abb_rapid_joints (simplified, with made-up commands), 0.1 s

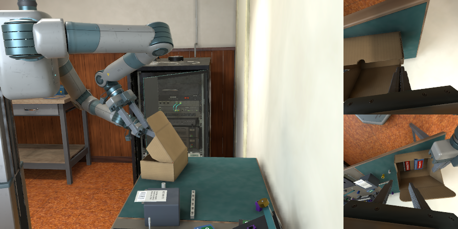R joints 91 -7 -119 122 -113 102 3, 439 -3 1068, 48 -36 -80, 72 68 13, 57. L joints 18 43 -61 114 -22 -32 66, 581 116 963, 80 -47 -37, 50 87 -1, 2. Torso joints 920. Base. Camera 280 -1302 1418, 21 95 -22, 97 -23 -3
T_ROB_R: MoveAbsJ [90.9,-7.5,-119.2,122.0,-112.5,101.5,2.8], v10, fine, tool0;
T_ROB_R: g_MoveTo 57.0;
T_ROB_L: MoveAbsJ [17.6,43.1,-60.7,113.7,-22.4,-32.5,66.2], v10, fine, tool0;
T_ROB_L: g_MoveTo 2.3;
Set_torso [919.8];
Set_base [0.0,0.0,0.0];

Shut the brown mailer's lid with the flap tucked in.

T_ROB_R: MoveAbsJ [95.2,-7.6,-113.4,120.6,-104.3,99.2,12.0], v300, fine, tool0;
T_ROB_L: MoveAbsJ [18.0,43.3,-61.0,113.8,-21.9,-32.6,65.9], v20, fine, tool0;
T_ROB_L: g_MoveTo 0.4;
Set_torso [917.7];
Set_base [0.1,0.0,0.0];
